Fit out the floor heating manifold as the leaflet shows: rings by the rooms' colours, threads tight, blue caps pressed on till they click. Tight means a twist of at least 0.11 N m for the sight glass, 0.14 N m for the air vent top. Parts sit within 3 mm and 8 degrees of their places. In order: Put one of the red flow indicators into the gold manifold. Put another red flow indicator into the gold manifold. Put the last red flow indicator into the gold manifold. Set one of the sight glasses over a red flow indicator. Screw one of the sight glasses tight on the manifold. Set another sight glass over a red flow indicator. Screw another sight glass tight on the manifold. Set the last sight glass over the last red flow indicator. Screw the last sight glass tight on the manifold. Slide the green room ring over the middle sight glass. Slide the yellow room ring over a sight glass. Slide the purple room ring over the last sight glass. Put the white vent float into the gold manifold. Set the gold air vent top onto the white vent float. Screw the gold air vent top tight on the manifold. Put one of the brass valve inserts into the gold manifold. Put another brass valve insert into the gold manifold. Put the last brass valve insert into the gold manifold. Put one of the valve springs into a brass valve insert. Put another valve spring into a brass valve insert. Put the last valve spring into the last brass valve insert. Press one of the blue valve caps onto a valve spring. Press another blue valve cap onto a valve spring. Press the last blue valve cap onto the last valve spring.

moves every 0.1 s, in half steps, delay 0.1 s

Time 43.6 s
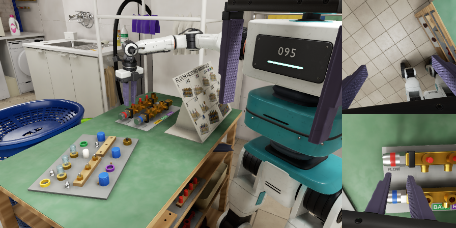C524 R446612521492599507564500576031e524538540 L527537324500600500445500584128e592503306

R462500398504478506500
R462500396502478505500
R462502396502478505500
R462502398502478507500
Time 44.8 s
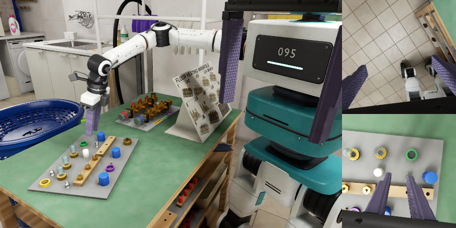C524 R420614451475597505518499598031e487529503 L527537324500600500445500584128e592503306

R462506396499478508500
R462508396499476508500
R462508396499476508500
R463510400499480508500
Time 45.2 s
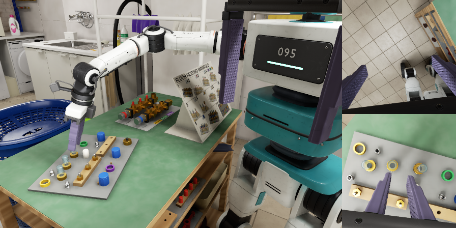C524 R412615428470595500501500600031e481531484 L527537324500600500445500584128e592503306

R471514418500484506500
R479516443499488504500
R487510472499492504500
hold
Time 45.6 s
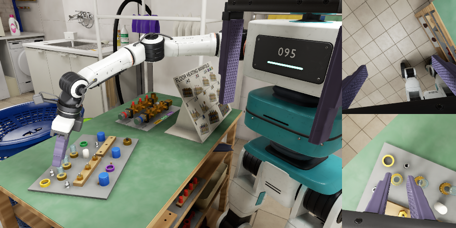C524 R406618412467594497490500599031e480536466 L527537324500600500445500584128e592503306

R499498502499500502500
hold
R500504500
R499522502
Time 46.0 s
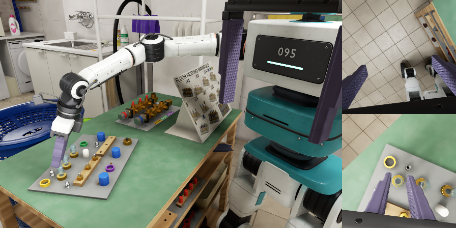C524 R406618412466594496489500599031e480536466 L527537324500600500445500584128e592503306

R499538504
R499542502
R501534498
R501520498
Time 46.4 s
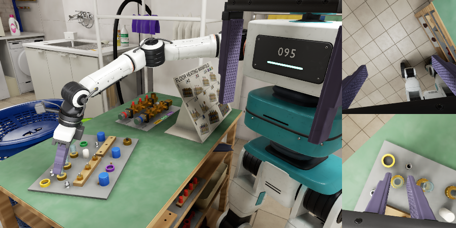C524 R406626412466594496489500599031e481540465 L527537324500600500445500584128e592503306

R500506500
hold
hold
hold
R500500500500500500484
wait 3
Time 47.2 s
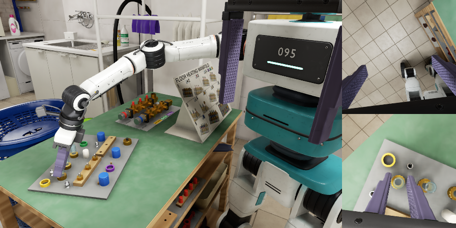C524 R406627412466594496489500599031e481541464 L527537324500600500445500584128e592503306

hold
hold
R500496500
R500476500e499478504
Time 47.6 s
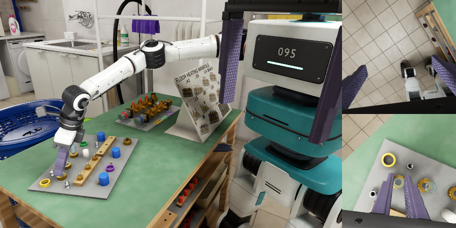C524 R406627412466594496489500599020e481541464 L527537324500600500445500584128e592503306

R500454504
R503434514500502500500
R509430531500506500500
R519448563500512500500
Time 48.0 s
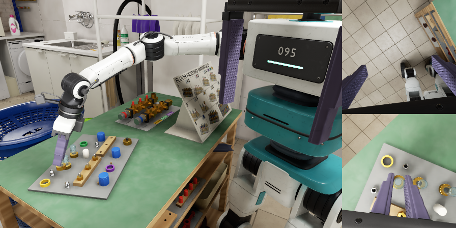C524 R406616414466594496490500600020e480535467 L527537324500600500445500584128e592503306

R526472589501516498500
R531484599501518498500
R531488599501518498500
R531490599501518498500
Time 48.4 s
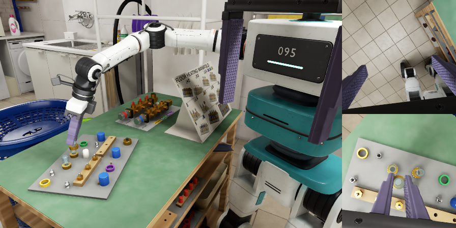C524 R412610434465594501503500600020e482528486 L527537324500600500445500584128e592503306

R532492602501518498500
R530492601501518498500
R530492601500518500500
R531494599500518500500
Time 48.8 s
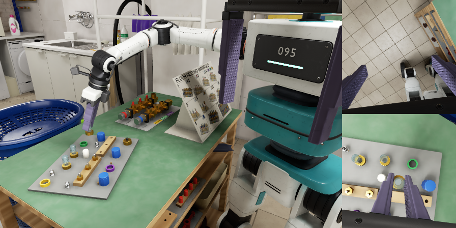C524 R419608456466594505516500599020e489527506 L527537324500600500445500584128e592503305

R531494599501518498500
R531494599501518498500
R530494601501518498500
R530494601500518500500
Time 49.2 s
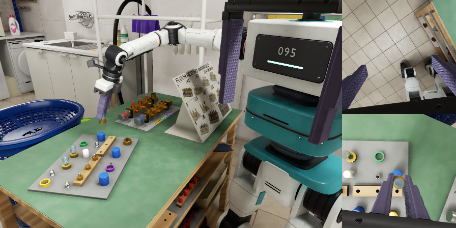C524 R427606478467594509529501596020e500530522 L527537324500600500445500584128e592503306

R531494599502518501500
R531496599503520499500
R531496599501520498500e560524540
R533498600500518500500e562528539
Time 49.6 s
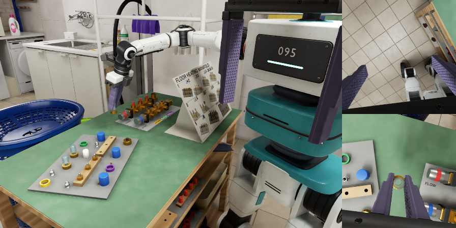C524 R434605500469594514543500590020e513534534 L527537324500600500445500584128e592503306

R533498600502518501500e559530531
R531498599501518498500
R531500599501518498500
R531502599502518501500
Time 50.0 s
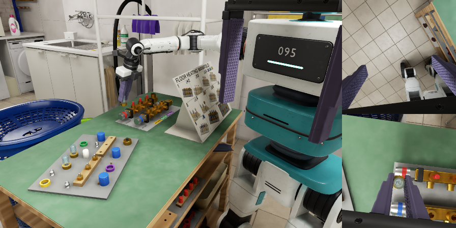C524 R441605523472594518555500584020e527540541 L527537324500600500445500584128e592503306

R530504595502518501500e550522515
R525508576500514500500
R516512553500510500500
R506508528
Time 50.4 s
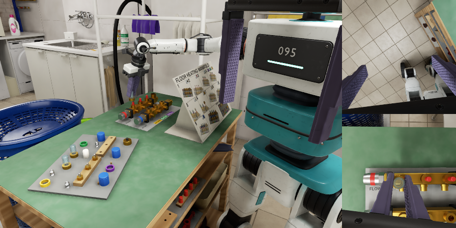C524 R447606541474594521564501577020e537544545 L527537324500600500445500584128e592503305

hold
hold
hold
R501508498
R502516501
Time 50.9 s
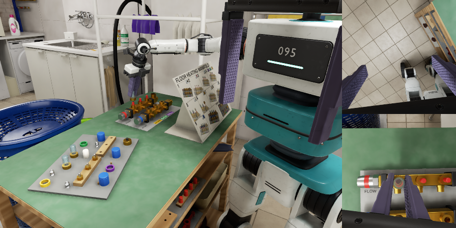C524 R448607543474594522565500576020e538544545 L527537324500600500445500584128e592503305

R500520500
R500520500
R500516500
R500512500
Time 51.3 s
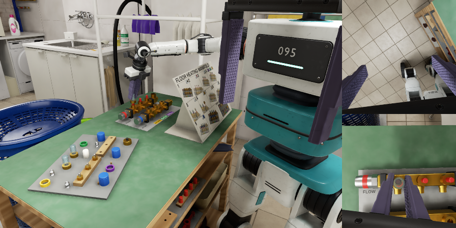C524 R448611543474594522565500576020e538544545 L527537324500600500445500584128e592503305

R500508500
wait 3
R502504501500500500518
hold
hold
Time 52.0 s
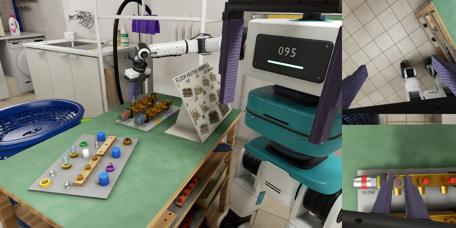C524 R448613543474594522565500576020e538544545 L527537324500600500445500584128e592503305

hold
R500502500
hold
R501502498496500494500
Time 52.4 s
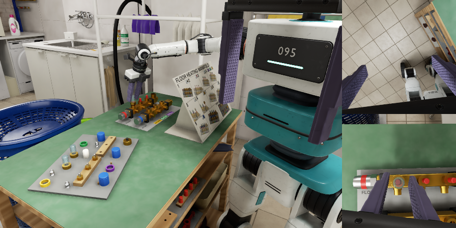C524 R448613543474594522565500576038e538544545 L527537324500600500445500584128e592503305

R503510499489500485500
R501516498483500478500e459494489
R503516497481500476500e456494486
R503514497481500478500
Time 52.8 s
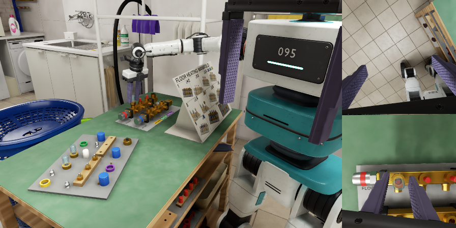C524 R448616543486598513565500576038e533543544 L527538324500600500445500584128e592503306

R503514497481500478500
R503512499486500482500
hold
R500500500498500499500
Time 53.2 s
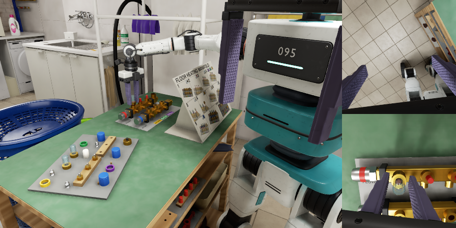C524 R448618542500600500565500576038e523540540 L527537324500600500445500584128e592503306

hold
hold
R500500500500500500462
R500500500
hold
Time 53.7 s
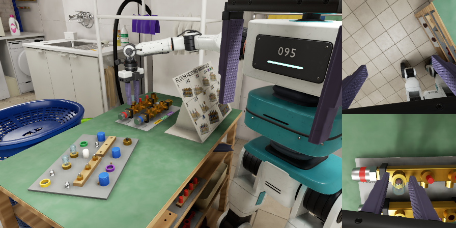C524 R449618542500600500565500576038e523540540 L527537324500600500445500584128e592503306

hold
hold
hold
R500500500500526500500
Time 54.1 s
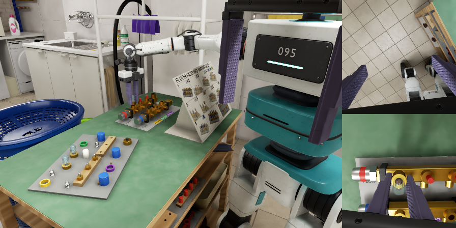C524 R449618542500600500565500576029e523540540 L527537324500600500445500584128e592503306

R500500500500568500500
R500502500500596500500e500502500
R500502500500604500500
R500502500500606500500
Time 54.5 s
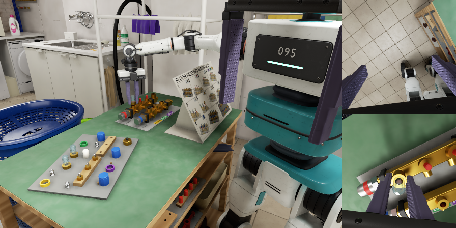C524 R449618542500600500595500531029e523539540 L527537324500600500445500584128e592503306

R500502500501606498500e501502498
R500502500501608498500
R500502500500608500500
R500502500500606500500
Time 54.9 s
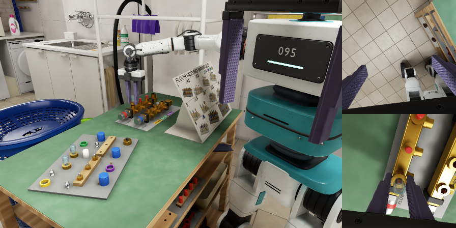C524 R449618542500600500588500452029e523540540 L527537324500600500445500584128e592503306

R500502500500606500500e500504500
R500502500500606500500
R500502500500606500500
R500502500500606500500e500502500
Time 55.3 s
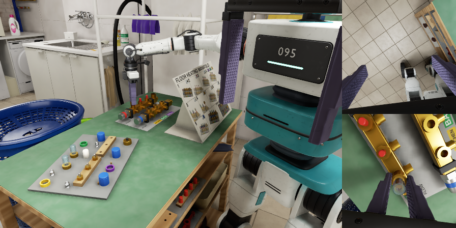C524 R449618542500600500525500403029e523540540 L527537324500600500445500584128e592503306

R500502500500606500500
R500502500500606500500
R500502500500606500500
R500502500500608500500e498504499
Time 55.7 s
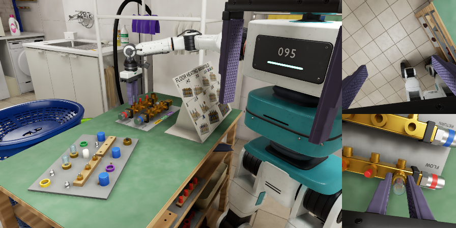C524 R449618542500600500447500415029e523539540 L527537324500600500445500584128e592503306

R500502500500608500500
R500502500500606500500
R500502500500606500500e498502499
R500502500500606500500
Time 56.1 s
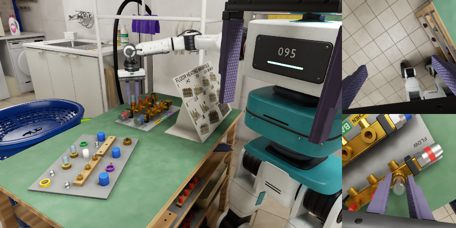C524 R449618542500600500402500481029e523539540 L527537324500600500445500584128e592503306

R500502500500606500500
R500502500500606500500e500502500
R500502500500606500500
R500502500500606500500
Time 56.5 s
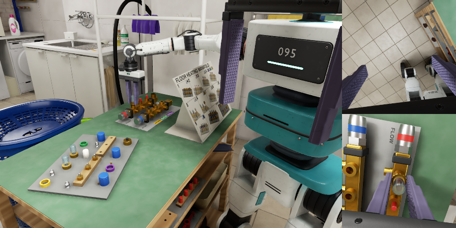C524 R449618542500600500419500558029e523540540 L527538324500600500445500584128e592503306

R500502500500608500500e498502499
R500502500500582500500
R500500500500538500500
R500500500500510500500
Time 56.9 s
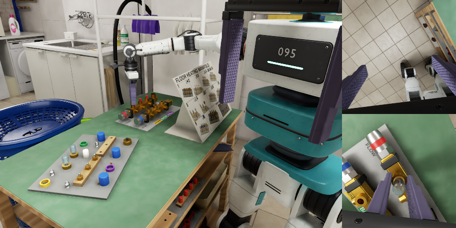C524 R449618542500600500472500596029e523540540 L527537324500600500445500584128e592503306

hold
hold
R500500500500500500515
R500500500500500500510
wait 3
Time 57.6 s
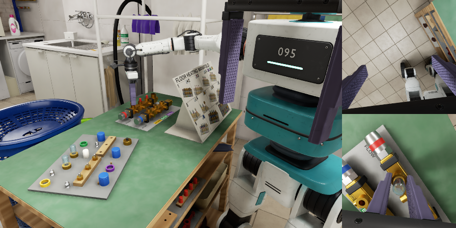C524 R449618542500600500474500596034e523540540 L527537324500600500445500584128e592503306

hold
R500500500500474500500
R500500500500430500500
R500500500500402500500e498502499
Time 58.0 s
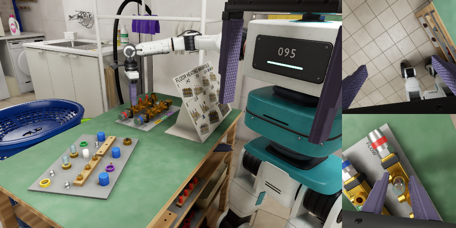C524 R449618542500600500459500591039e523540540 L527537324500600500445500584128e592503306

R498500499500394500500
R500500500500392500500
R500500500500392500500e500502500
R500500500500392500500
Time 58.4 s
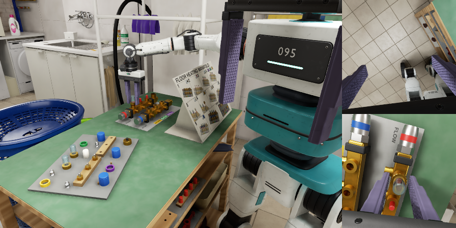C524 R449618542500600500406500533039e523539540 L527537324500600500445500584128e592503306

R499500502500392500500
R500500500500392500500
R500500500500392500500e498502499
R498500499500392500500
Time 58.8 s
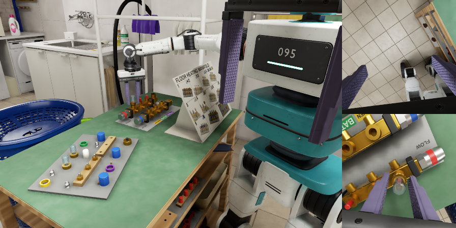C524 R449618542500600500412500453039e523539540 L527537324500600500445500584128e592503306

R500500500500392500500
R500500500500392500500e500502500
R500500500498392499500
R500500500498392499500
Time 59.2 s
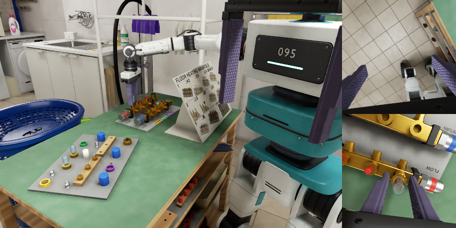C524 R449618542500600500475500403039e523539540 L527537324500600500445500584128e592503306

R500500500499392502500e504506501
R500500500499392502500
R500500500500392500500
R500502500500392500500
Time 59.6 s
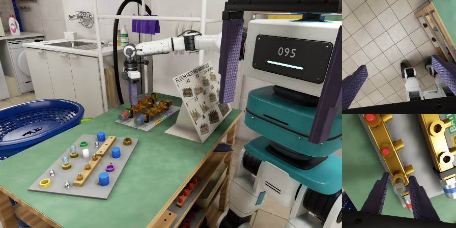C524 R449618542500600500555500416039e523540540 L527537324500600500445500584128e592503306

R500500500500392500500e500504500
R500500500500392500500
R500500500500392500500
R500500500500392500500
